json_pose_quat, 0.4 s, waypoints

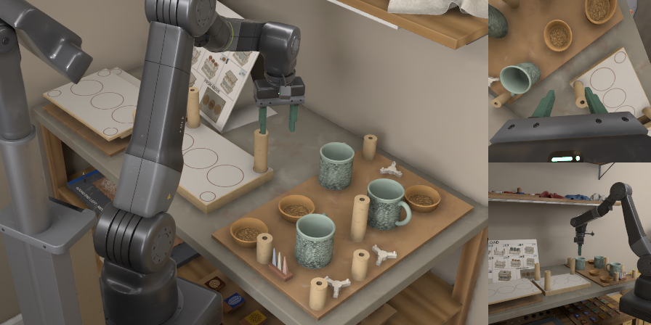R 573 -46 183, 0 1 -100, -62 78 1, 58. Base. Camera -771 -671 1142, 72 38 -58, 47 -88 1
{"arm": {"position": [0.573, -0.046, 0.183], "rotation": [0.002, -0.330, 0.944, 0.003], "gripper": 0.058}, "base": [0.000, 0.000, 0.000]}

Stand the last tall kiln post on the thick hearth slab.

{"arm": {"position": [0.518, -0.202, 0.179], "rotation": [0.000, -0.291, 0.957, 0.000]}}
